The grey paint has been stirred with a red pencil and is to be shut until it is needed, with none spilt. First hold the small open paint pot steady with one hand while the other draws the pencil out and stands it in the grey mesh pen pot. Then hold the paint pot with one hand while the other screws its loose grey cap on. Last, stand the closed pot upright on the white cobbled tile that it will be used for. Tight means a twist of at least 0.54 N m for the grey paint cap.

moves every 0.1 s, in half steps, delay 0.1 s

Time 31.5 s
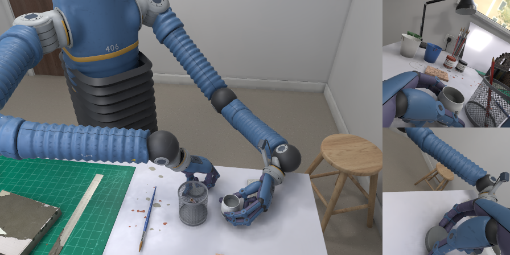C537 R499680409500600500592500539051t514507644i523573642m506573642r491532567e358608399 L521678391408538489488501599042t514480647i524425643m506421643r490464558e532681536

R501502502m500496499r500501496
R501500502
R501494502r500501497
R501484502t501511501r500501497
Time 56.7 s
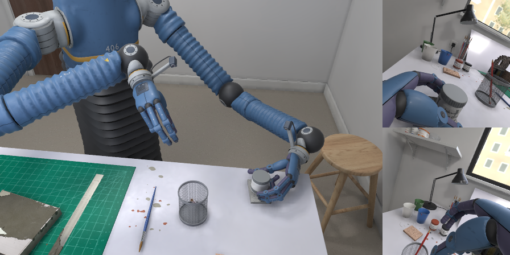C537 R484624405545582466499462408072t515498643i524585642m506585642r491531570e348614400 L546677411408538487488505599088t515510641i524407642m506407642r491468570e542682550

L503492496
L505492497
L515488499
L526482502e512478489
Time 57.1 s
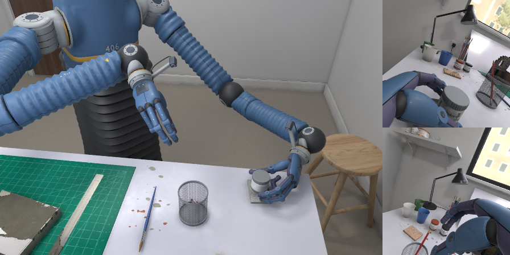C537 R484624405545582466499462408072t515498643i524585642m506585642r491531570e348614400 L547676410408538487488505599088t515510641i524407642m506407642r491468570e542681549

L540476506e518470491
L548472508501498497500
L555458509502498492500
L558448510503498485500
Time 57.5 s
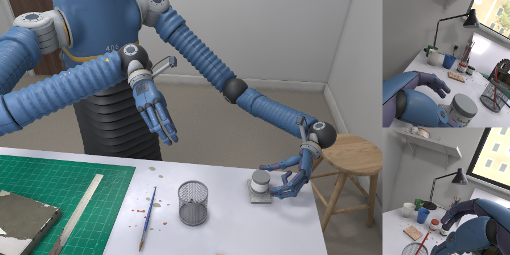C537 R484624405545582466499462408072t515498643i524585642m506585642r491531570e348614400 L558670411409540487488504599088t515510641i524407642m506407642r491468570e547674548

L558430510506498477500
L556420511507498471500
L556414511506498469500
L550420509507498471500
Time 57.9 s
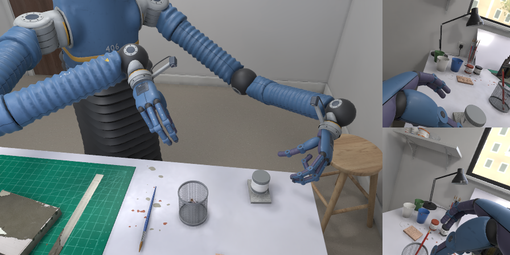C537 R484624405545582466499462408072t515498643i524585642m506585642r491531570e348614400 L569657412417555488487502599088t515510641i524407642m506407642r491468570e554664547

L540438506506498478500
L522460504504500486500
L509482504502500492500
hold
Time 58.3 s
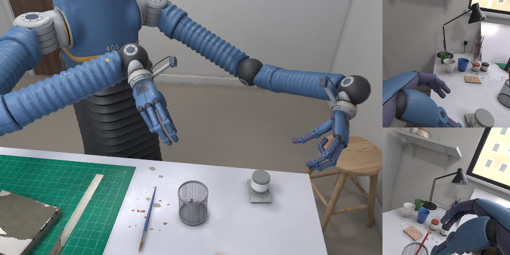C537 R484624405545582466499462408072t515498643i524585642m506585642r491531570e348614400 L577647413426567490486500599088t515510641i524407642m506407642r491468570e560651546

hold
hold
hold
L498496501
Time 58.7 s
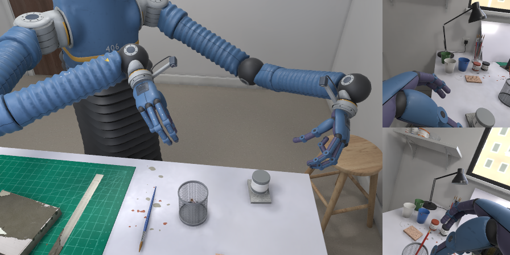C537 R484624405545582466499462408072t515498643i524585642m506585642r491531570e348614400 L577647414427567490486500599088t515510641i524407642m506407642r491468570e560651546

hold
L496496500
hold
hold
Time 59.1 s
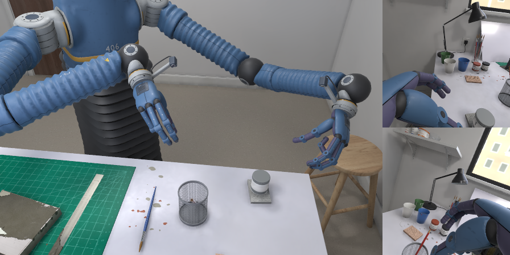C537 R484624405545582466499462408072t515498643i524585642m506585642r491531570e348614400 L576647413427567490486500599088t515510641i524407642m506407642r491468570e560651546

L499496503
hold
hold
hold
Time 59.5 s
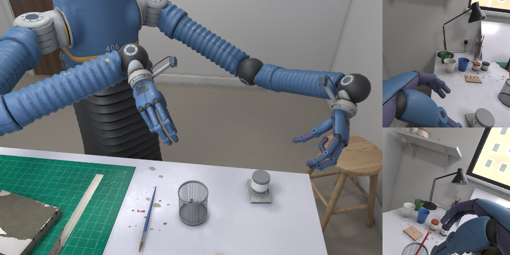C537 R484624405545582466499462408072t515498643i524585642m506585642r491531570e348614400 L577647413426567490486500599088t515510641i524407642m506407642r491468570e560651546

hold
hold
hold
hold
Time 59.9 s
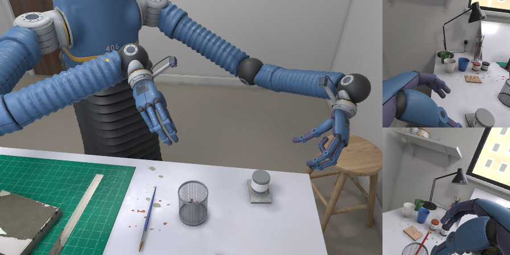C537 R484624405545582466499462408072t515498643i524585642m506585642r491531570e348614400 L577647413426567490486500599088t515510641i524407642m506407642r491468570e560651546

hold
hold
hold
hold
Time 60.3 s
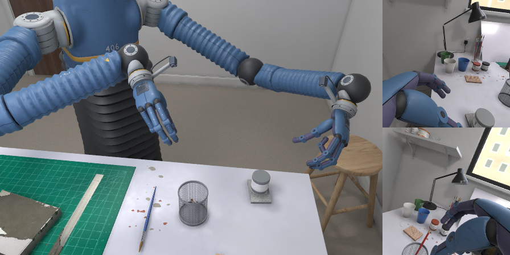C537 R484624405545582466499462408072t515498643i524585642m506585642r491531570e348614400 L577647413426567490486500599088t515510641i524407642m506407642r491468570e560651546

hold
hold
hold
hold
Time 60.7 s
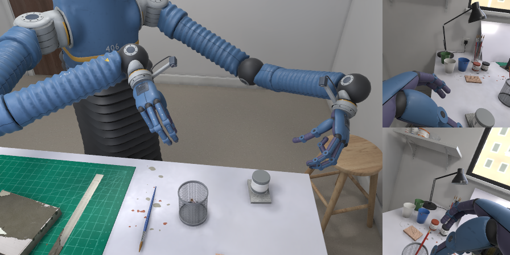C537 R484624405545582466499462408072t515498643i524585642m506585642r491531570e348614400 L577647413426567490486500599088t515510641i524407642m506407642r491468570e560651546

done
